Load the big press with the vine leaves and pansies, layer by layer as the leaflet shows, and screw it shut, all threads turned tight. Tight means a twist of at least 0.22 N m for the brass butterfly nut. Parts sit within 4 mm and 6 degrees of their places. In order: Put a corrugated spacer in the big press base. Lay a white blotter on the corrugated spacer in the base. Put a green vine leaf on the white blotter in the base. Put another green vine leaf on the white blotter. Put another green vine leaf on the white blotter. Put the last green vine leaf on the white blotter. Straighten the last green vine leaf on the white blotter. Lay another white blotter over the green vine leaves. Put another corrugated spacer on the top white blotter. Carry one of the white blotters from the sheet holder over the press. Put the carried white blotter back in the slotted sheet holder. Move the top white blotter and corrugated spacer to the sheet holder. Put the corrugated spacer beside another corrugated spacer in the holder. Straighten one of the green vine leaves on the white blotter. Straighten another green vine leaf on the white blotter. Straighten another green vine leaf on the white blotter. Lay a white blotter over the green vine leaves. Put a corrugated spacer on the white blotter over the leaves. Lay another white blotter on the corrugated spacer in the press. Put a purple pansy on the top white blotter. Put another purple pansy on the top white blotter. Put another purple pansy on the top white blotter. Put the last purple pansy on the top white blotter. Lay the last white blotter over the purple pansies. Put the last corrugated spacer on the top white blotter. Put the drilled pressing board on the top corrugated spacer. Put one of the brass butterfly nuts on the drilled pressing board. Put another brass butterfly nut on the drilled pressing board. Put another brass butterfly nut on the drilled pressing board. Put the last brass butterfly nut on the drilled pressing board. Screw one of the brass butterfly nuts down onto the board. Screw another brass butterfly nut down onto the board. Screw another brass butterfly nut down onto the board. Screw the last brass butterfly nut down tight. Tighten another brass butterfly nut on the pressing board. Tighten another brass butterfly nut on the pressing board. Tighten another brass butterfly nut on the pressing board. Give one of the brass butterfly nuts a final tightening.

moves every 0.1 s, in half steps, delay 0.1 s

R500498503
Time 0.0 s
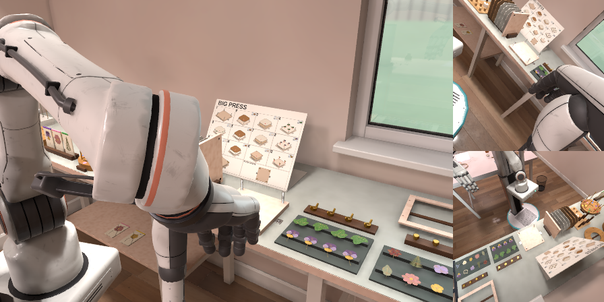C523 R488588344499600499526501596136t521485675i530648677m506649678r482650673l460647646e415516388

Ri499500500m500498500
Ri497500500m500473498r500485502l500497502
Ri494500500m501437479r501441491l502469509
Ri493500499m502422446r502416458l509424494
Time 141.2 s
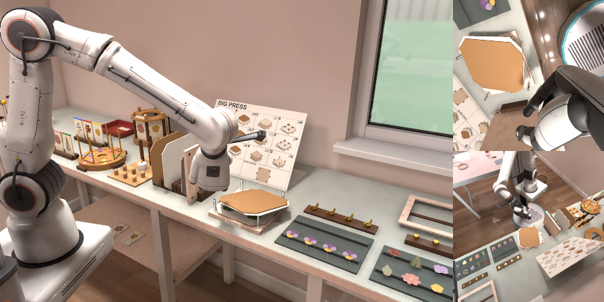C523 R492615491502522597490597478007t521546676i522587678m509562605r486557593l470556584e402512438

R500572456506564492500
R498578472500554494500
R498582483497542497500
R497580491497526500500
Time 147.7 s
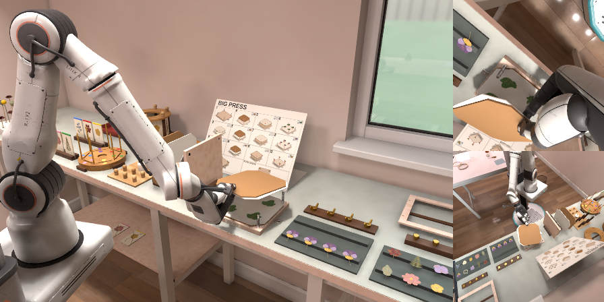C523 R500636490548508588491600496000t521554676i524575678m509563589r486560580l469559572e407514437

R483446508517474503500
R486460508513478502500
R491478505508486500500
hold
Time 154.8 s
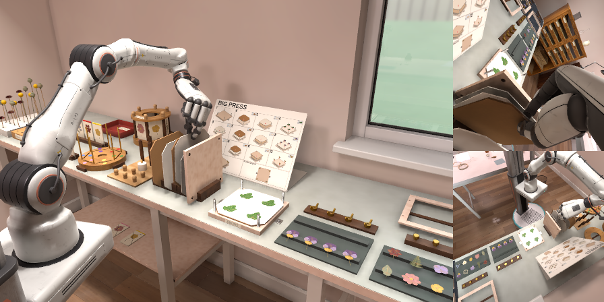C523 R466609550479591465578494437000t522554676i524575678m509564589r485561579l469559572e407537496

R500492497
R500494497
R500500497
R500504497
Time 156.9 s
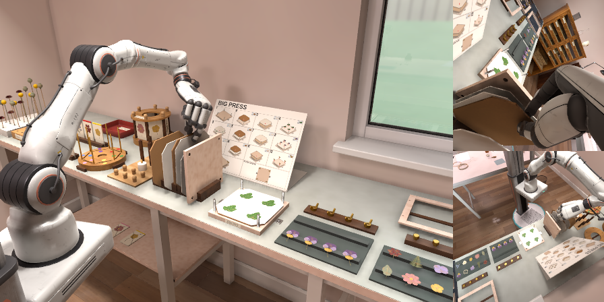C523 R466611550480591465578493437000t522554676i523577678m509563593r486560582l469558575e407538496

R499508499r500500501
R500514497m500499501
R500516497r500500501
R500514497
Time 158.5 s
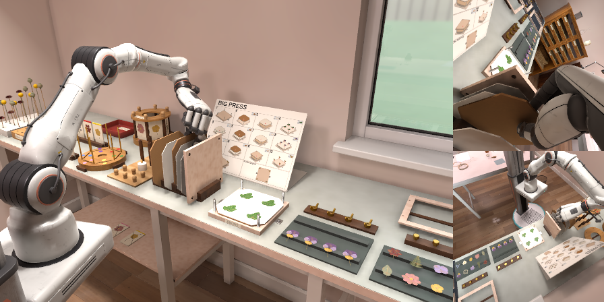C523 R466617550480591465578493437000t521551676i523578678m509562595r486559584l469557576e408538497

Rt500498500i499505500m500500503r500500503l500499502
Rm500499507r500497505l500499505
Ri499504500
Rm500500503r500500503
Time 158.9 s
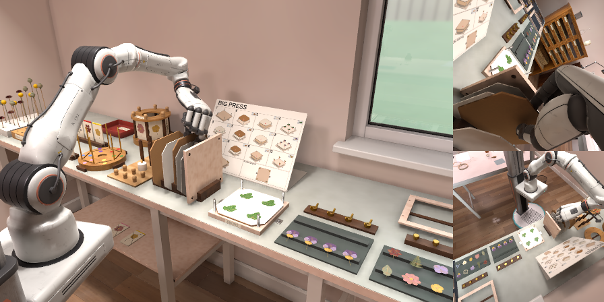C523 R466617550480591465578493437001t522549677i523582678m510561599r486558588l469556580e408538497

Ri499504500m499501501r500501502
hold
Ri499505501
hold
R500498494503500500500
R499492490510500496500i499505501
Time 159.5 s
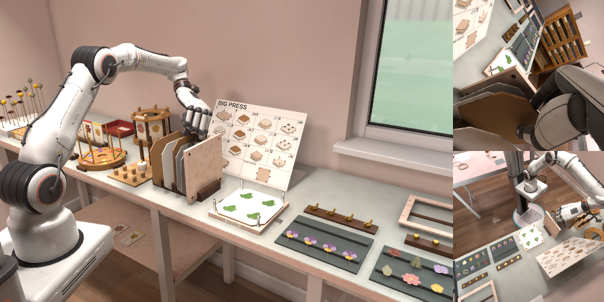C523 R466617550480591465578493437002t522549677i522583678m509562602r486558591l469556581e408538497

R496484487517502489500
R495480486523504487500
R493478487527504485500m500499500
R493478487527504485500i500499500l501499501
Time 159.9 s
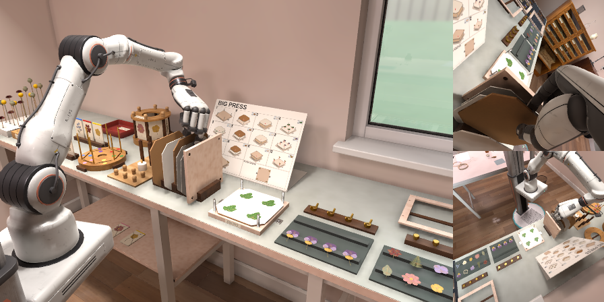C523 R465614549486597478576496435004t522549677i522586678m509562602r486558591l469556581e404531489

R492478488525504485500i500498500m500499502r500499502l501500502
R492482488523504487500i501498500l501500502
R493484490522502488500m499500503r500500502l500500502
R496488493513502493500
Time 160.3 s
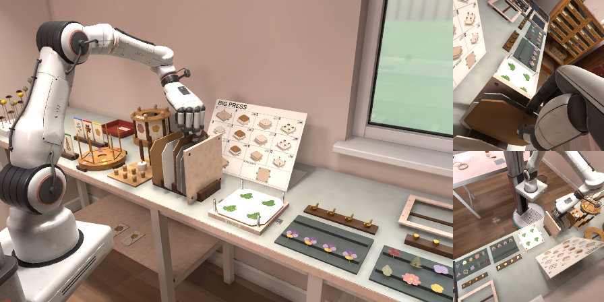C523 R464611548496600497574501433003t521549677i523584678m509561604r486557592l470556583e398521477

R499494496m500501501r500500501
R500500497500500500500i499500500
hold
hold
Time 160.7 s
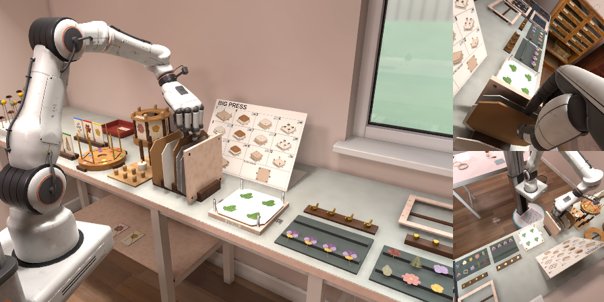C523 R464610548498600501574502433003t521549677i523584678m509562605r486557594l469556584e396519473

Rt500502500i500497500
Rt500505500i501494500
hold
Rt500504500i501494500
Rt500504500i501494500
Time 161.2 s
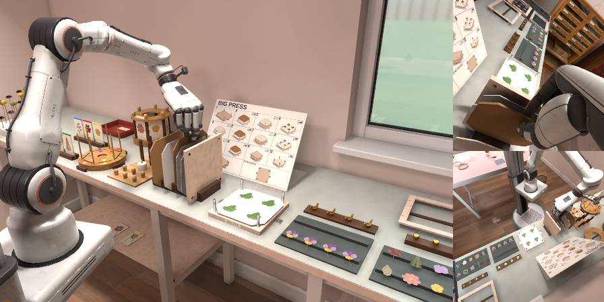C523 R464610548498600501574502433000t522553677i523580679m509562605r486557594l469556584e396519473

Rt499504500
Rt500501500i500497499
Rt501506498i501493497m500500498r500500498l501500499
Rt501511496i501489495m500500495r500500496l501501496
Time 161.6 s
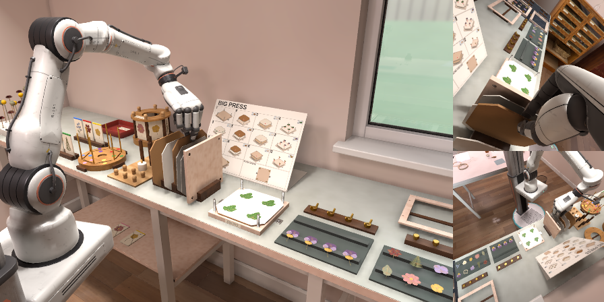C523 R464610548498600501574502433000t521554677i523576679m509562605r486557594l469556584e396519473

Rt501513495i502488495r500500496
Ri502487496m500500495r500500496l501501496
Rm500500496r500500496l501501497
Rm500500496r500500496l501501497
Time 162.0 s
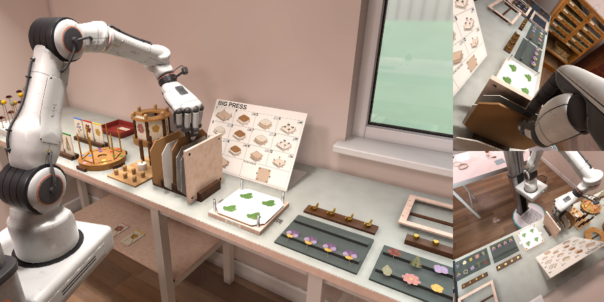C523 R464610548498600501574502433000t522556676i523576678m509562600r486557590l470557581e396519473

Rm500500496r499501496l500501497
Rm500500496r499501496l500500497
R499494499m500500496r500501496l500501497
R499478499m500500496r500501496l500501497
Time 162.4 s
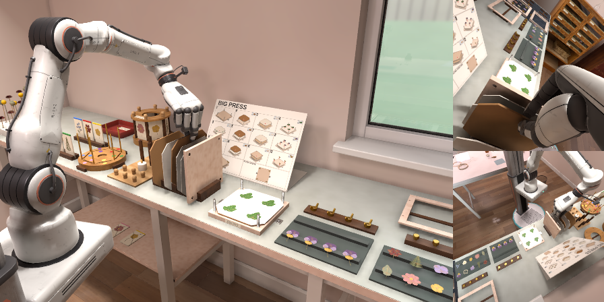C523 R464610548498600501574502433000t521555676i523575678m509562594r486558584l470558576e396519473

R499460499
R497446500500500497500m500501497r499502498l500501498
R496438501499500496500
R493418501499500493500
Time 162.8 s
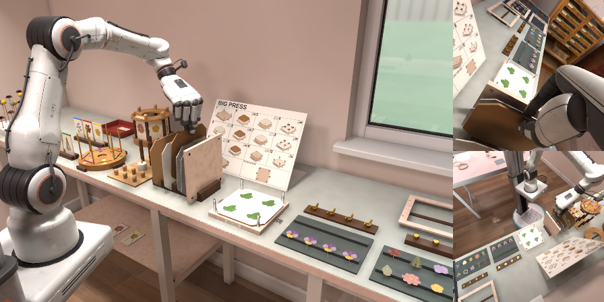C523 R464602548499600501574502433000t521555676i523575678m509563590r486559580l469559573e396518472

R493398501500498492500m500501499r500502499
R491384503502498490500
R489382502500500489500
R483384508500500489500
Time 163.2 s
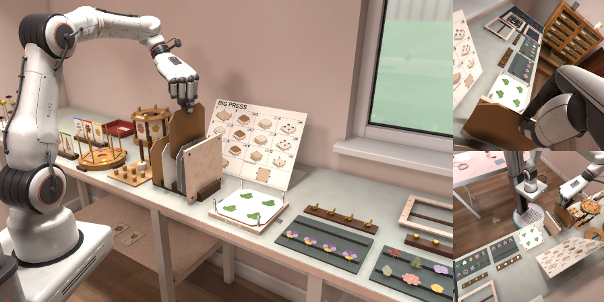C523 R463581549505600502575497434000t521555676i523575678m509564589r486561579l469560572e393516469

R471394516499498490500
R445430538499500493500
R417466558
R404492571
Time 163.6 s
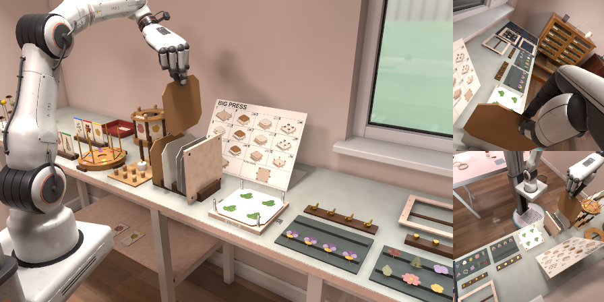C523 R456560553513599502574492434000t521555676i523575678m509564589r486561579l469560572e391517471

R407504568
R425532554499498501500
R451562535496498504500
R478582515494500505500
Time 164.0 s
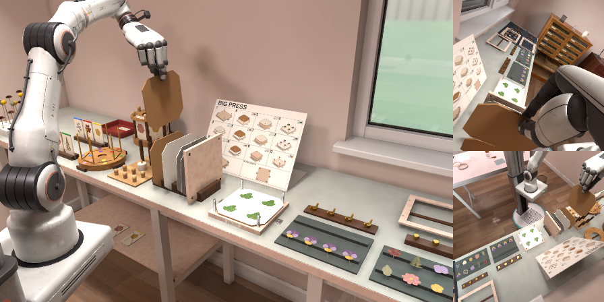C523 R439560565514599502574491433000t521555676i523575678m509564589r486561579l469560572e387522483

R496590501497500506500
R503592497497500506500
R504594496496500504500
R503592497496500504500
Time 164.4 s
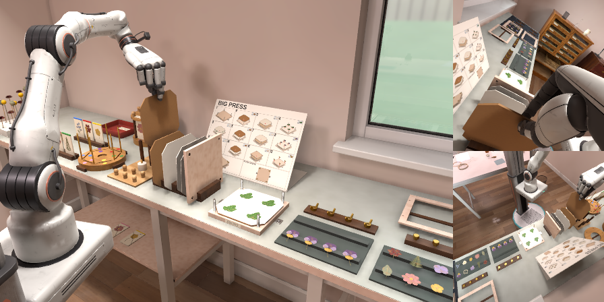C523 R434580568511599497575490434000t521555676i523575678m509564589r486561579l469560572e387524485

R503586497496500504500
R503568497497500503500
R503550497498500504500
R502522496
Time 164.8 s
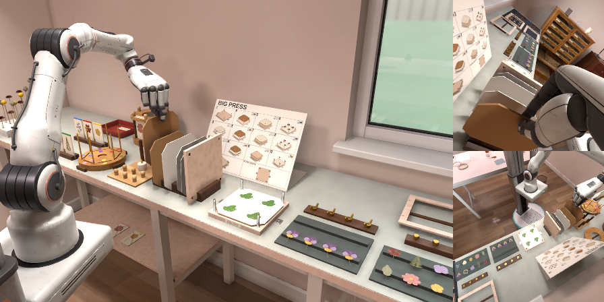C523 R435599568508599493575489434000t521555676i523575678m509564589r486561579l469560572e387526488

R502506496
hold
hold
R504506507497500500500
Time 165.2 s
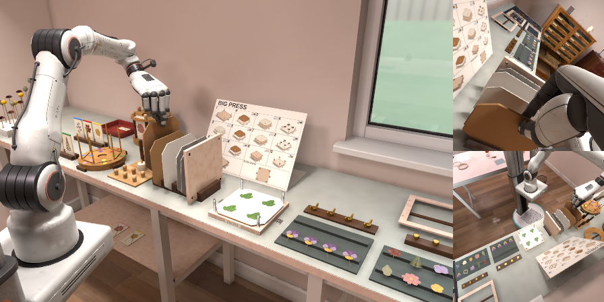C523 R435603568507600493575490434000t521555676i523575678m509564589r486561579l469560572e388526488

R507514513493500501500
R508520512493500501500
R505516506496500501500
hold
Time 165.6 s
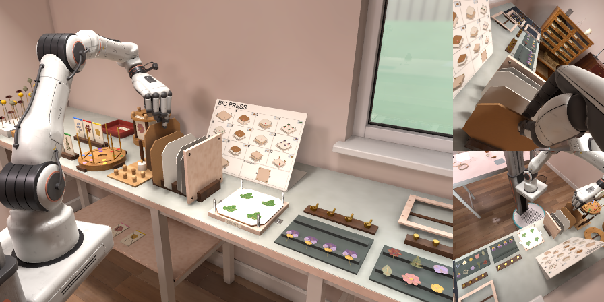C523 R436606570506599489575488435000t521555676i523575678m509564589r486561579l469560572e389530493

hold
R500498497t502512496
hold
hold
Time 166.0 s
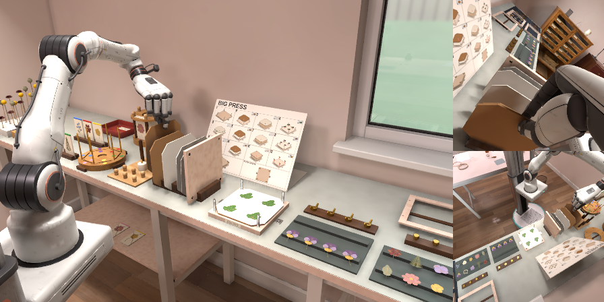C523 R436607571506599489575488435000t521555676i523575678m509564589r486561579l469560572e389531494

hold
R501504499
R502510496
R502510496
R500506497
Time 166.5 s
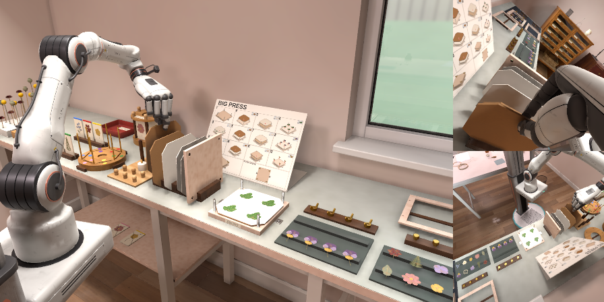C523 R436608571506599488575488435000t522555676i523575678m509564589r486561579l469560572e389531494

R500506497
R500508497501500499500
R500508497
R499506496
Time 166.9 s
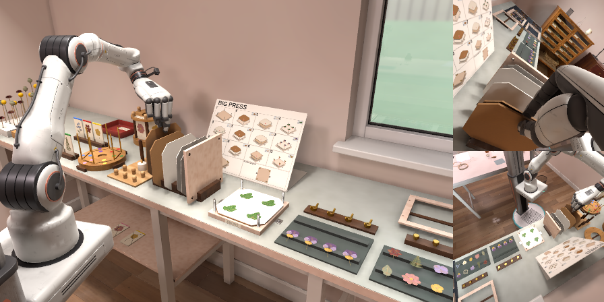C523 R436610570506599489575488435000t522555676i523575678m509564589r486561579l469560572e389531494

hold
hold
hold
hold
R497508494503500500500
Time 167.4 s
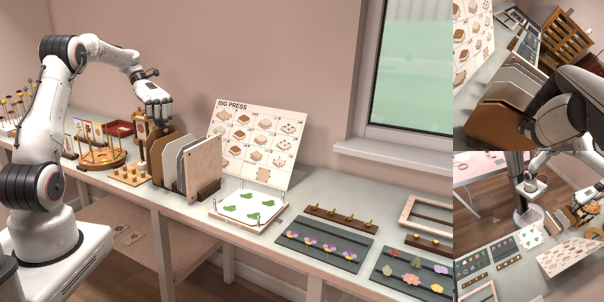C523 R436611570507599489575488435000t522555676i523575678m509564589r486561579l469560572e389531494

R496518490504500499500
R496518490504500496500
R496516493
R497514494501500499500
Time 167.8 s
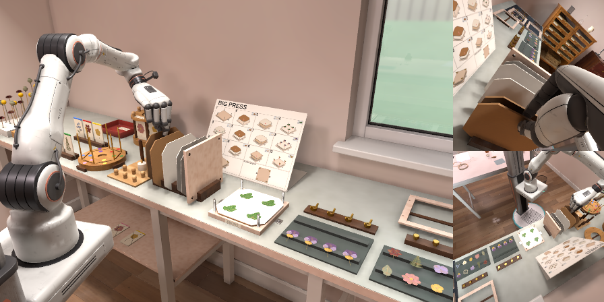C523 R435614569508599491575488435000t522555676i523575678m509564589r486561579l469560572e388529492

R499512496
hold
R501500499
hold
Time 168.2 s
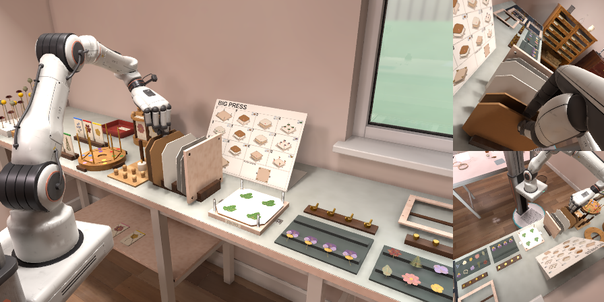C523 R435617569509599492575488434000t522555676i523575678m509564589r486561579l469560572e388529492

hold
Rt502509498i502491497
Rt501503499i501497499
Rt500499500i500501500
Rt500499500i499501500
Rt500498500i499502500
Rt500498500i500502500
R500498497t500494500i499507500m500499502r500499502l500499502
Ri499508500m500500503
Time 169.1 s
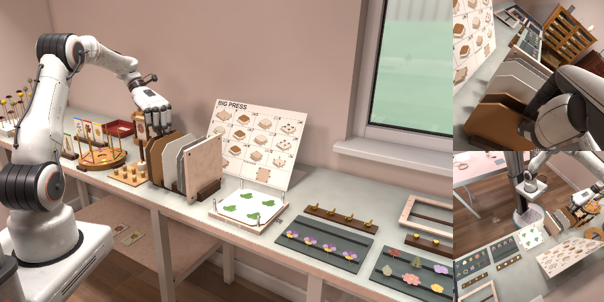C523 R435617569508599492575488434000t521552676i523577678m509564589r486561579l469560572e388529492

Rt500497500i499506500m500499507r500497508l501497507
Rt500501500m500498511r500498506l502496506
Rt500501500m500498510r500496506l501498507
Rm500502505r500498505l501499505
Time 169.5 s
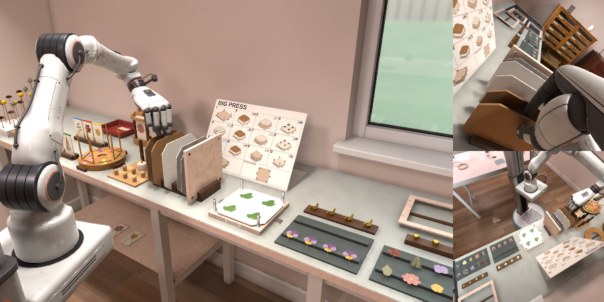C523 R435617569508599492575488434003t521548676i522584679m509562599r486558587l470556579e388529492

R501494499m500500503l500501504
R501490499m500500503r500500503l500500503
R500484497m500500502r500501502
R500470497m500500502r500501502
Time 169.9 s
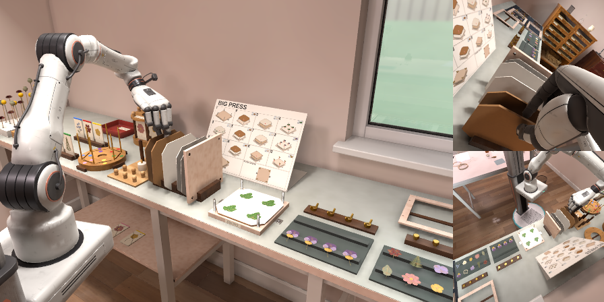C523 R435616569508599492575488434003t521549676i522584679m509562604r486556592l469556584e388529492

R500452497r500501502
R504442493l501500500
R510440490
R513448491
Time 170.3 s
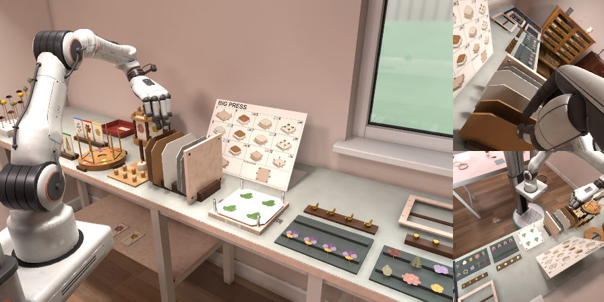C523 R435607569508599492575488434003t521549676i522584678m509562605r486557594l469556585e388527490

R512460492
R506478495500500500500
hold
hold
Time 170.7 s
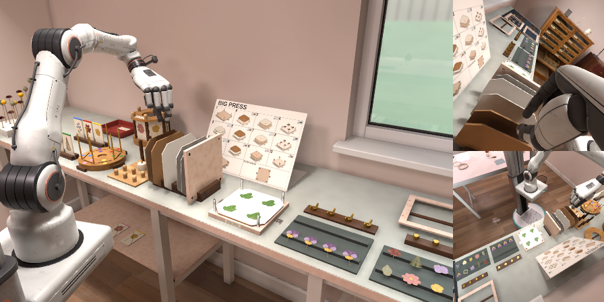C523 R438598567508599492575489434003t521549676i522584678m509562605r486557594l470556585e388526488

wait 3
R502500496
hold
hold
R501498499
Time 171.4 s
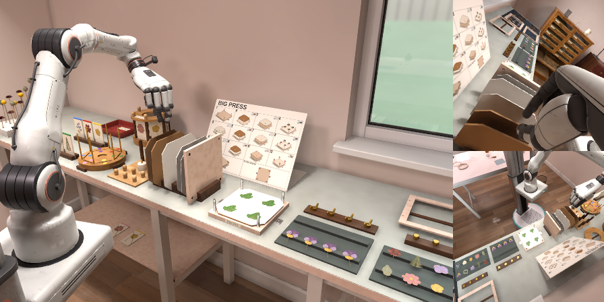C523 R438599567508599492575489434003t521549676i522584679m509562605r486557594l470556585e388526488

hold
hold
R500498497t500493502i499509502
Rt499474504i498530504
Rt500455503i498550501
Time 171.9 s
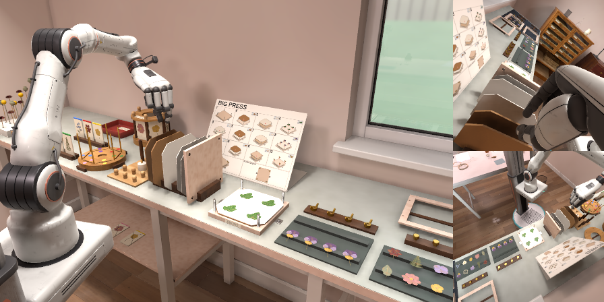C523 R438598567508599492575488434009t521545678i522589680m509562605r486557594l470556585e388526488

Rt501450498i499552495
Rt501460495i501535494
hold
hold
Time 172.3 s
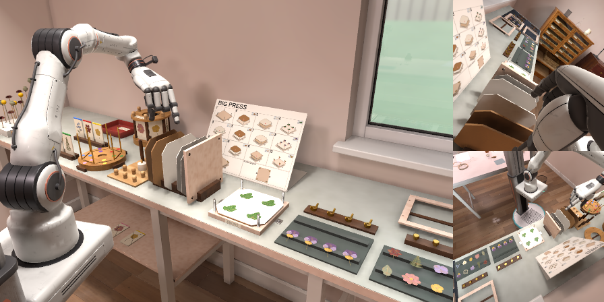C523 R438598567508599492575488434093t522490677i521647677m509562605r486557594l470556585e388526488

hold
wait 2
R502498496500498500500t500503501i500499500
R506498495503490500500t500511501i500494501
R513498491504478499500t500516501i500489501
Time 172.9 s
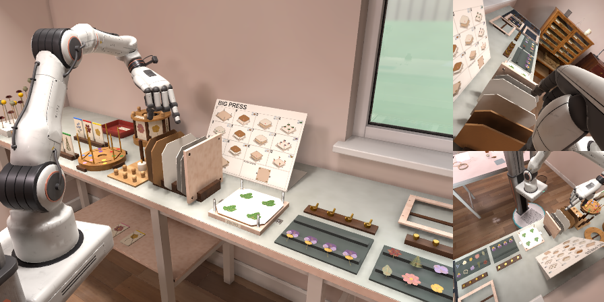C523 R438598567508599492575488435098t522485675i521646677m509562605r486557594l470556585e388526488

R519498485507466499500i500492499
R523496481508456500500t500511500i500493499
R528496480511450500500t500512500i500492499
R530496480513448502500t500514500i500488500
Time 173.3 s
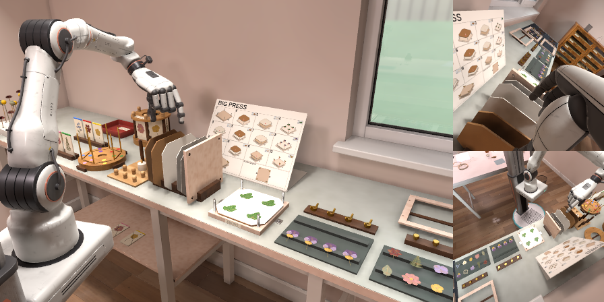C523 R442598565510600498588491454075t522502677i522633678m509562605r486557594l470556585e387519476

R530496480513446502500t500512500i500488500
R530496480511446503500t500510499i500488500
R528496480511448503500t500509495i500488494
R527496482511452503500t500510488i500488488
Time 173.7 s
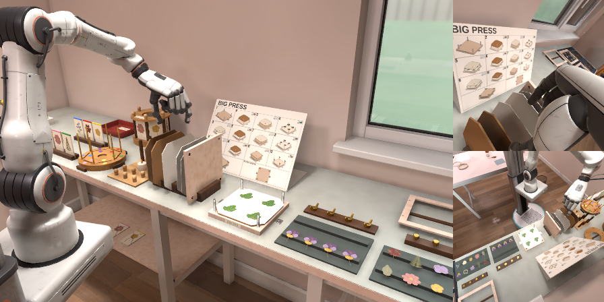C523 R448598562506599509600495492052t522517676i522618678m509562605r486557594l470556585e385512456

R522496485508462503500t500509483i501488480
R516496491507474502500t500504490i502491484
R509498495t501504490i501497491
R504498496503496500500t501504494i500498498
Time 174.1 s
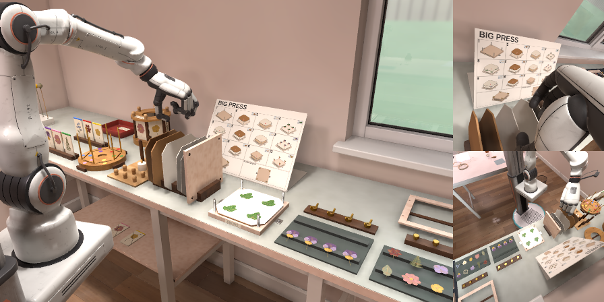C523 R452598560500599515598497521031t522529661i523601658m509562605r486557594l470556585e384510445

hold
Rt502502498i500499500
Rt500501500 B500499500
B498494500
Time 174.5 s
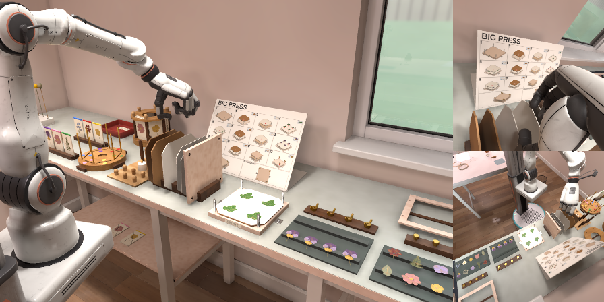C523 R453598560499599516597497523027t523533655i523600656m509562605r486557594l470556585e383510444

B495484500
B492471500
B489460500
B486452501
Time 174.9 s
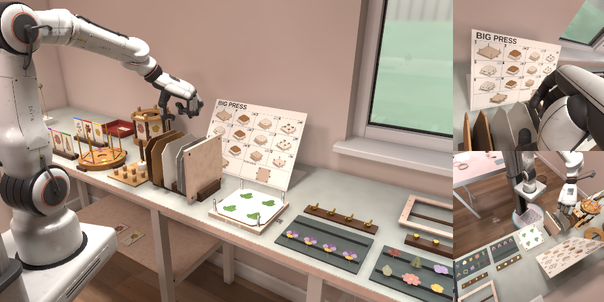C523 R456598558500599516597497522026t523533655i523600656m509562605r486557594l470556585e389510441

B484446501
B482441500
B481438500
B482439501
